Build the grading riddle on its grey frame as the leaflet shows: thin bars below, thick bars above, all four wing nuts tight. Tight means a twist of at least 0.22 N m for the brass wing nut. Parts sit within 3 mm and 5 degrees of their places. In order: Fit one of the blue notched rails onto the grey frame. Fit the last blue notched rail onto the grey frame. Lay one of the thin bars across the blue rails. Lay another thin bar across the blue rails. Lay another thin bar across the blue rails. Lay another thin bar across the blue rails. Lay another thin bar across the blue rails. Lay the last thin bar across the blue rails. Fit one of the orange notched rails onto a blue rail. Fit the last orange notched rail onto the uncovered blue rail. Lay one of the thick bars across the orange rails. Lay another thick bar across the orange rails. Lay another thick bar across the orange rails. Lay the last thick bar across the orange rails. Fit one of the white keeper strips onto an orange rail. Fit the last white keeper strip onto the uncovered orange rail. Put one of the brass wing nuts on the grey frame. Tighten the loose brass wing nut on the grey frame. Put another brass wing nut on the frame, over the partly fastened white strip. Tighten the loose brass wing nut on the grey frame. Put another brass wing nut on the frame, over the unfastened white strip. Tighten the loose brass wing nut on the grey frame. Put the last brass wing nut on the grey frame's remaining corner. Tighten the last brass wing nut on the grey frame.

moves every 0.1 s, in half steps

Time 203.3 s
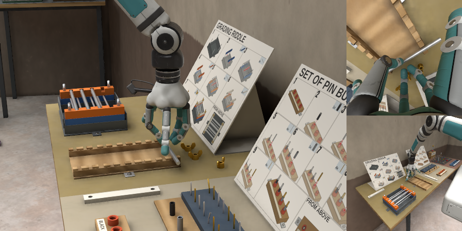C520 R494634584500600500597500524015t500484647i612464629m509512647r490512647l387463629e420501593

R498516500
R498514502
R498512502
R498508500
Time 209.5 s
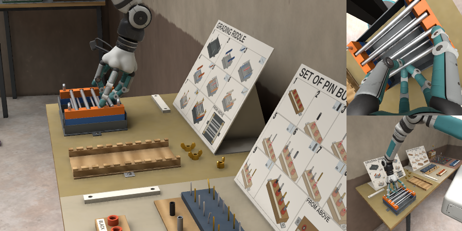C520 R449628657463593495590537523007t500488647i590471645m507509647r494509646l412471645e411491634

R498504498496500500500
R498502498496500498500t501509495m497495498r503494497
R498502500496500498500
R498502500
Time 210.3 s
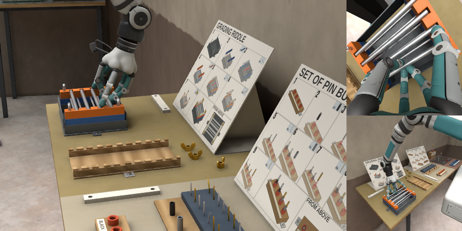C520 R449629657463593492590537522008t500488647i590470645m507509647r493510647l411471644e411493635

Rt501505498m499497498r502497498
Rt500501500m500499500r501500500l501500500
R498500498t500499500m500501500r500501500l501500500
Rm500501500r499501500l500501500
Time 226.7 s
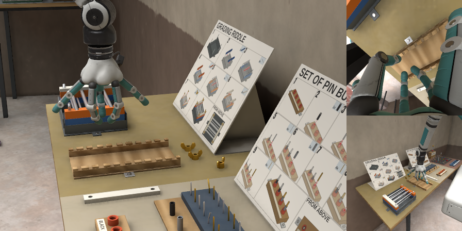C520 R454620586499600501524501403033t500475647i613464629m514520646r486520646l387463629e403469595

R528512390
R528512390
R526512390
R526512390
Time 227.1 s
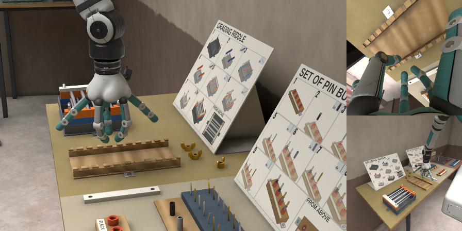C520 R460623562499600501524501403033t500475647i613464629m514520646r486520646l387463629e405476582

R526512390
R528512392
R526512396498498498500
R523512404
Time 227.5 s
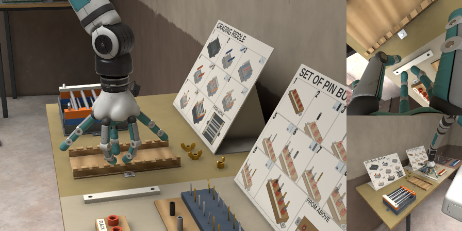C520 R467626540500600500525500403033t500475647i613464629m514520646r486520646l387463629e407485570

R517520425
R511528451
R504528476
R501520492
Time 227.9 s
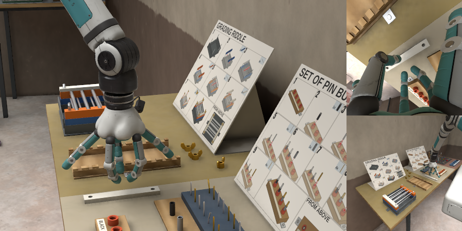C520 R469631530500600500525500403033t500475647i613464629m514520646r486520646l387463629e408494563

hold
hold
R498498500
hold
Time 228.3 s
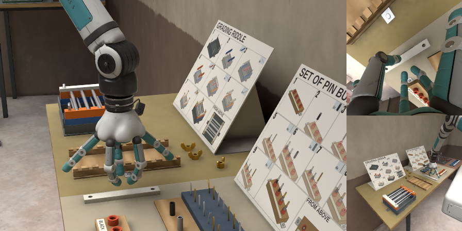C520 R469633530500600500525500403033t500475647i613464629m514520646r486520646l387463629e408495563

hold
R498504502
R496510502
R496514500
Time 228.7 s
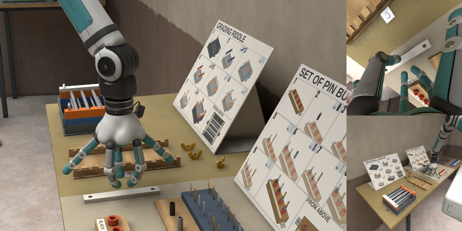C520 R469634530500600500525500403033t500475647i613464629m514520646r486520646l387463629e409496563

R496514500
R496518500
R496518502
R498518502
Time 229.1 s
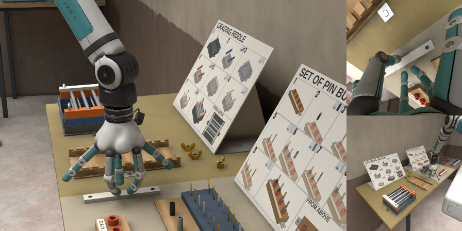C520 R469638530500600500525500403033t500475647i613464629m514520646r486520646l387463629e409499562

R498518502
R498518500
R498512500
R498506502
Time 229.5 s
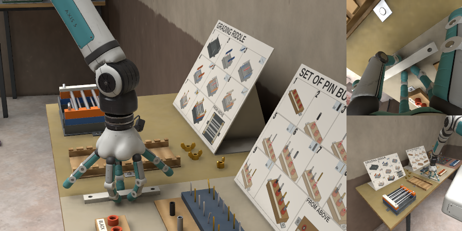C520 R469642530500600500525500403033t500475647i613464629m514520646r486520646l387463629e410502562

R498500502
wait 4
R496498504t500499500
hold
hold
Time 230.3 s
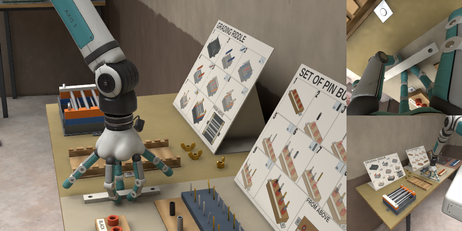C520 R469642530500600500525500403033t500475646i613464629m514520646r486520646l387463629e410502562

hold
Rt500503500m499498500r501498500
Rt500504500m498496500r502496500
Rt500505500
Rt500505500m497496500r503496500
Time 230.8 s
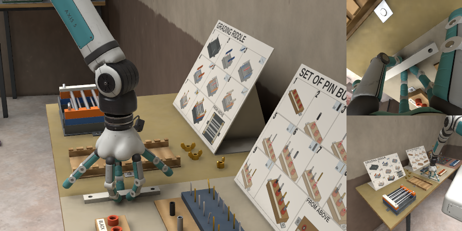C520 R469642530500600500525500403026t500479647i613464629m513517647r487517647l387463629e410502562

Rt500502500m497496500r503496500
Rt500503499m498498499r502498499l501500501
Rt500509495i496501504m495494496r504494496l504501504
Rt500515491i494502505m493490493r507490493l506502505
R498494502t500516491i494502505m493489493r507489493l507502506
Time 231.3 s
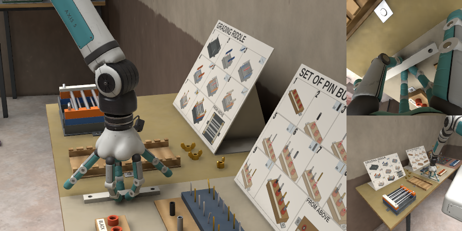C520 R469642530500600500525500403022t500481646i610464632m511516646r489516646l390464632e410502562

R498486502i494502505m493488493r507488493l506502505
R498472502t500515492i494502505l506502505
R498458502i494502505l506502505
R495446516i494502504m494488493l506502504
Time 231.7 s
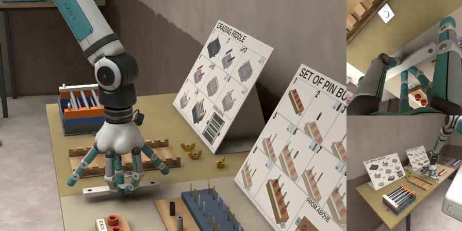C520 R469639530500600500525500403022t500481646i603466637m510516646r489515646l396466637e409498563

R486444543
R479450572
R473464594i496501502r506488493l503501502
R470476604i495501503l504502503
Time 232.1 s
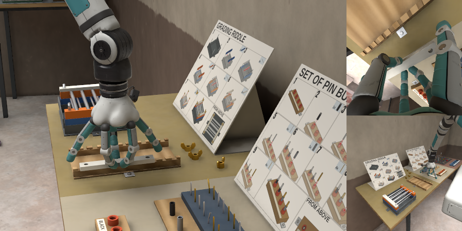C520 R465628544501600499525499403021t500481646i598468641m510515646r490515646l402468641e407485570

R470480606
R470478604i496501502m495488493l502501501
R470478604i498501501r505488493l499499499
R470480606
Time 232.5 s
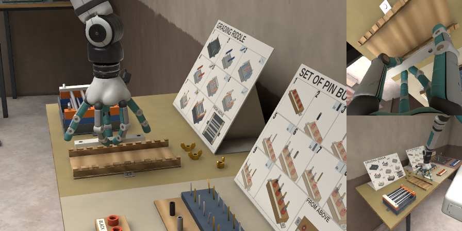C520 R459624566501600499525499403021t500481646i592470644m511515646r489515646l405469643e405475582

R470480606i498501501l501500500
R470480606
R470478604
R470478604t500516491r505489494l503501501
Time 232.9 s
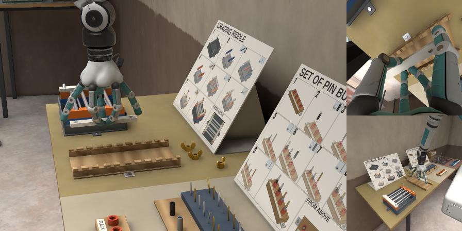C520 R453620589500600499525499403021t500480646i591470645m511515646r489515646l406469643e402468595

R470480604
R470480604i499500500m496488494l504501502
R470480604
R470480602
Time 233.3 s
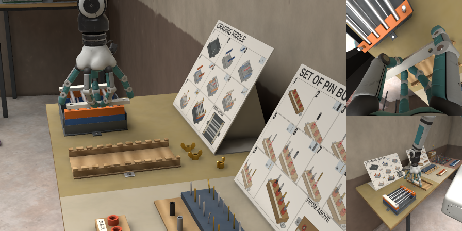C520 R447616611501600499525499403021t500480646i590471645m511515646r489515646l410470645e398463608

R473482594
R479490578i499500500r504488494
R482506561
R488516537
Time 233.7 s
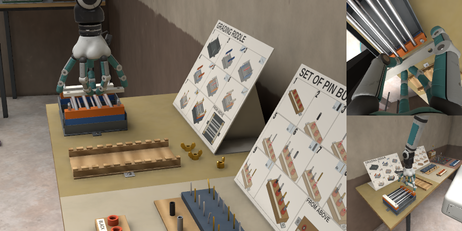C520 R442614629500600499525499403021t500480646i589471645m511515646r489515646l411471645e395462617

R495518516
R500512502
R498506498
hold
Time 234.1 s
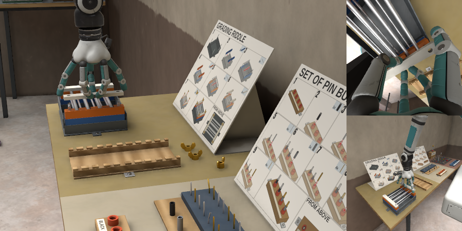C520 R442617631500600500525499403021t500480646i588471645m511515646r489515646l411471645e397464619

hold
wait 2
Rm497487494r503488494
R500498496
hold
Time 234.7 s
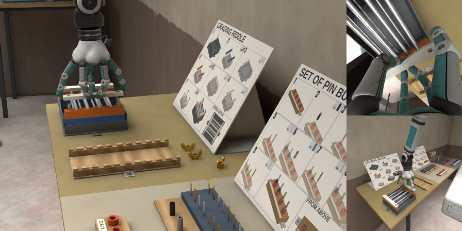C520 R442617631500600500525500403022t500480646i588471645m511515646r489515646l411471645e397464619

hold
hold
R499506494502502498500
R499510492504502496500
R499512494
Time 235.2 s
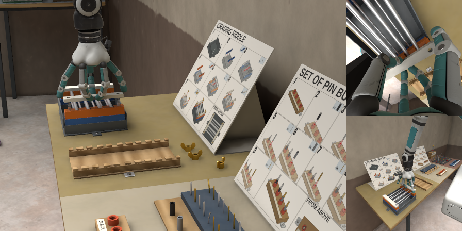C520 R442619630501600501524501403022t500480646i588471645m511515646r489515646l411471645e397465618

R498508498
R498508500
R498506498
R500506498r502487494
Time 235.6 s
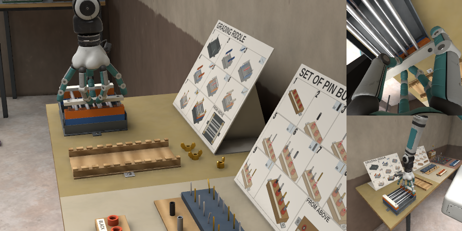C520 R442621630502600501524501403022t500480646i588471645m511515646r489515646l411471645e399466618

R500506498
hold
hold
hold
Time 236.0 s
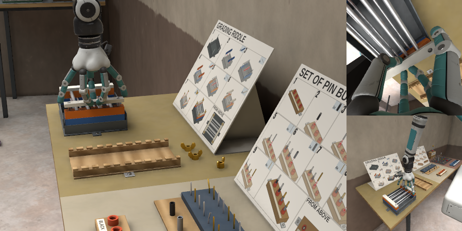C520 R442622630502600501524501403021t500480646i588471645m511515646r489515646l411471645e399467619

R498502498
R498508498
R498512498
R498512498
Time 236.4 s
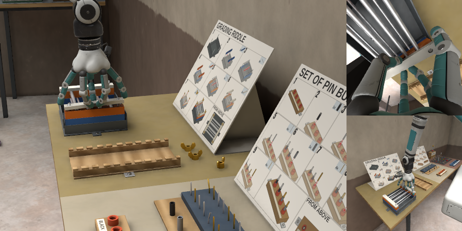C520 R442623630502600501524501403022t500480646i588471645m511514646r489515646l411471645e400468619

R498510498
R498512498
hold
hold
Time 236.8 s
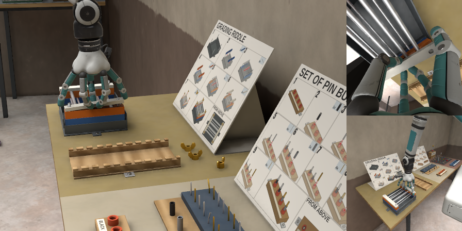C520 R442624630502600502524501403021t500480646i588471645m511514645r489514645l411471645e401468619

R498514498m492490494r508490494
R498516498
R498518498
R498518498
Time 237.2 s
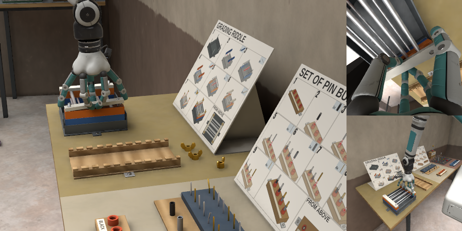C520 R442625630502600502524501403020t500481645i588471645m508515645r492516645l411471645e401469619

hold
hold
hold
R498516496
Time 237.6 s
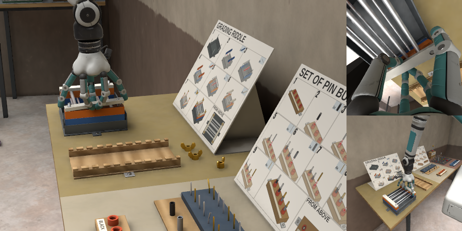C520 R442625630502600502524501403019t500481645i588471645m507516645r492516645l411471645e401469619

R498518496
R498520496
R498520498
hold
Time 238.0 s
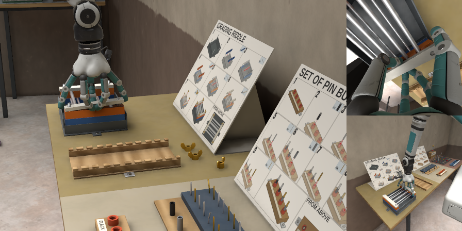C520 R442626630502600502524501403019t500481645i588471645m506515644r493515645l411471645e402470619

hold
Rt500511495m498492496r503492496
R498516496t500504498m499497499r501497499
Rt500499500m500500501r499500500
Rm500501500r499501500
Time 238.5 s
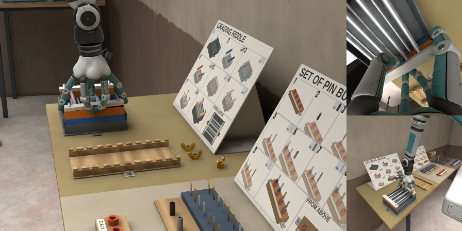C520 R442628630502600502524501403021t500479646i588471645m507516645r492516645l411471645e403471619

Rm501501500
Rt500500499r499501500
Rt500498499i502500499m503502500r498502500l498500499
Rm503503500r498503500
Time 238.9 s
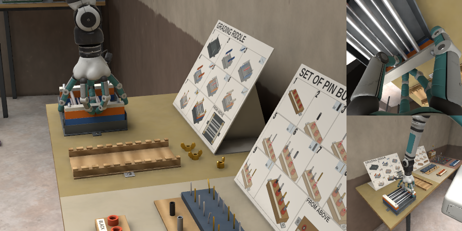C520 R442628630502600502524501403024t500478645i589471645m508517645r491517645l411471645e403471619

R498496498m502502500r499502500
R498486498m500501500
R498470500t500500501i509497495m502501501r498501501l490496494
R498450500t500499501i515495491m503501501r497501501l485495491
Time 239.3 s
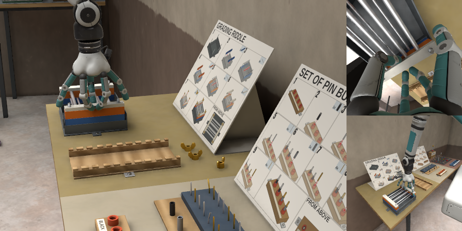C520 R442624630502600501524501403029t500477645i595469642m510519645r489519645l405469642e401469619

R498434498t500499501m504501501r496501501l485495490
R498434498t500499501i513496491m503501501l488496491
R500442498i509497493r498500501l492498493
R500460498i507498495r499500501l494498495
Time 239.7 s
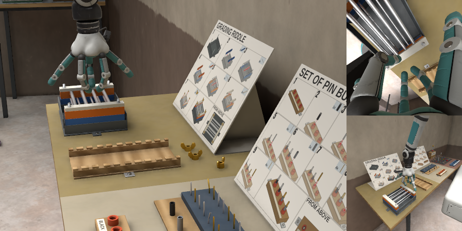C520 R442611630502600502524501403033t500475647i610464632m514520646r486520646l390464632e393460617

R498474498m501500501
Ri502499498
Rm501500500
hold
R500498500
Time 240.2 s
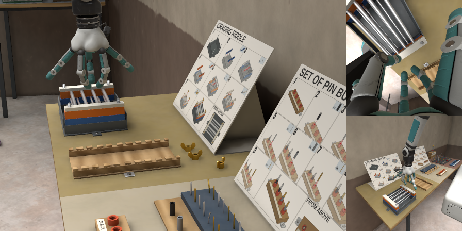C520 R442609630502600501524501403033t500475647i613463629m515520647r486520647l387463629e391458616

hold
hold
R507502491500490500500t500499500m501501500r499501500
R518504484500476500500
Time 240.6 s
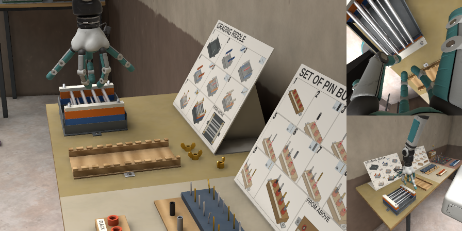C520 R443609630502600501527501404034t500475647i613463629m515520646r485520647l387463629e391459616

R535508471500460500500t500499500
R548512462500444500500
R556516455500432500500
R563516452500424500500
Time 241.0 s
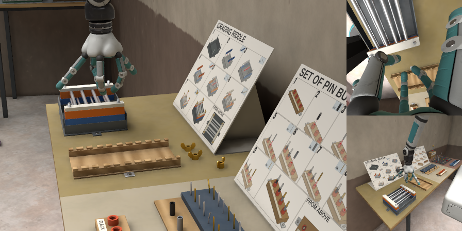C520 R452612623501600502561501421036t500474647i613463629m516521646r485521647l387463629e397463613

R565516450500420500500
R565516450498420500500
R565516450498420498500
R565516450498420498500
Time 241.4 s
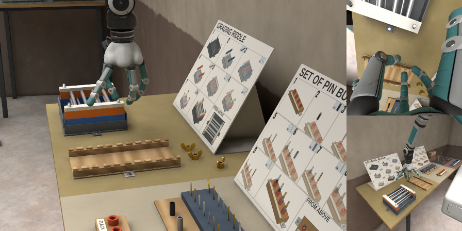C520 R467615612499600502595501468036t500474647i613463629m516521646r485521647l387463629e405472607

R565516450500420498500
R567516452500420500500
R565516452498420498500
R565516450498420498500
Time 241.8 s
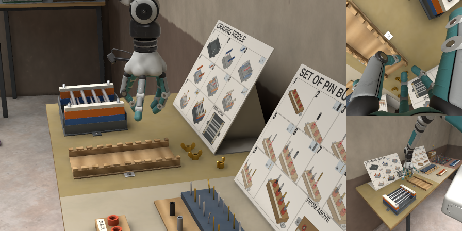C520 R481619602499600501597501526036t500474647i613463629m516521646r485521647l387463629e412482602

R565516452498420498500
R565516452500420498500
R565516452500420498500
R565516450498420498500
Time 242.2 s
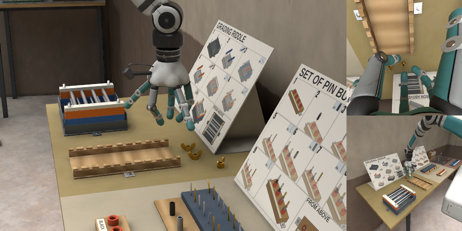C520 R494623593499600501571500571036t500474647i613463629m516521646r485521647l387463629e418494597

R561516453498422498500
R556516457500430498500
R545524466500444498500
R530530477500458498500
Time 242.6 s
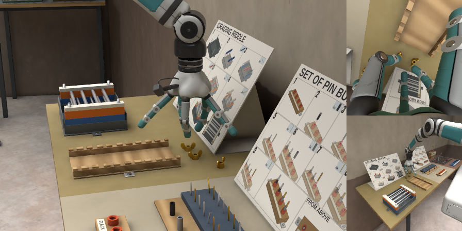C520 R508628582499600500520500598036t500474647i613463629m516521646r485521647l387463629e422510592

R515530487500476498500
R505522494
hold
R498500502
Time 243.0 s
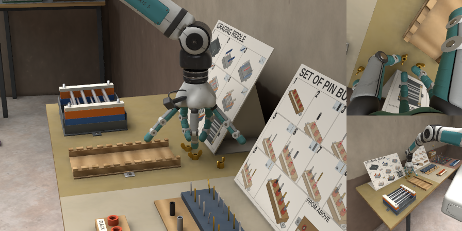C520 R510633580500600500510500600036t500474647i613463629m516521646r485521647l387463629e423517591

R498498502
hold
hold
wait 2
R496496502
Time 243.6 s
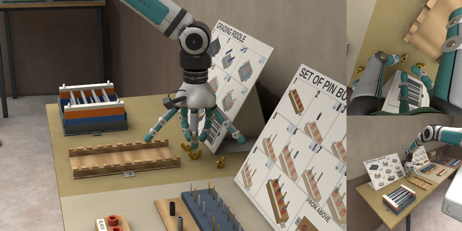C520 R510633581500600500510500600036t500474647i613463629m516521646r485521647l387463629e423517592

hold
R498498502
hold
hold
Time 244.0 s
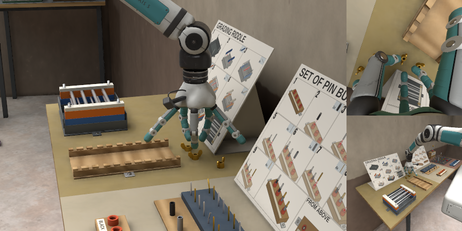C520 R510633581500600500510500600036t500474647i613463629m516521646r485521647l387463629e423517592

R498500500500494500500
R498504500500488500500
R498510500498486500500
R498516500498488500500
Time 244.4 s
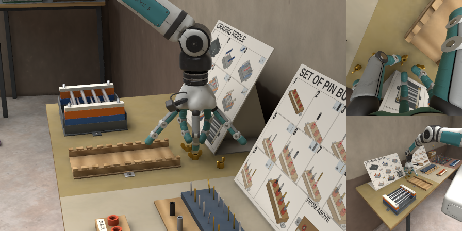C520 R510635581500600500502500600036t500474647i613463629m516521646r485521647l387463629e423518592

R498520500500492500500
R498520500
R496520500
R498520500
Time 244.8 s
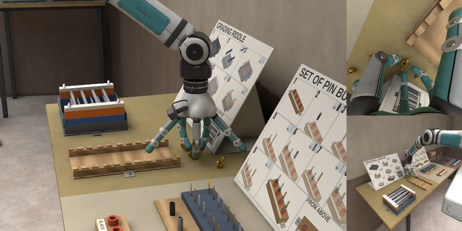C520 R510639581500600500499500600036t500474647i613463629m516521646r485521647l387463629e424523592

R498518500
R496516502
hold
hold
